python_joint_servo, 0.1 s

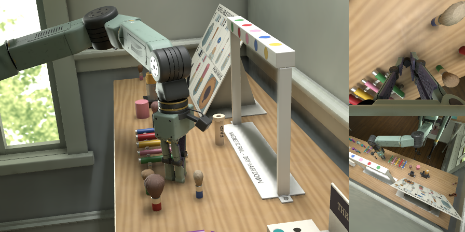R joints -9 103 98 81 75 85 -35, 733 -303 18, 0 0 -100, -57 -82 0, 16. Torso joints 552. Camera 705 -1260 517, 3 93 -36, 100 -6 -7
arm.servo_j([-0.164, 1.805, 1.707, 1.413, 1.317, 1.477, -0.612])
arm.gripper.move(0.016)
torso.move(0.552)

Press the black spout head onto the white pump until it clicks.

arm.gripper.move(0.009)
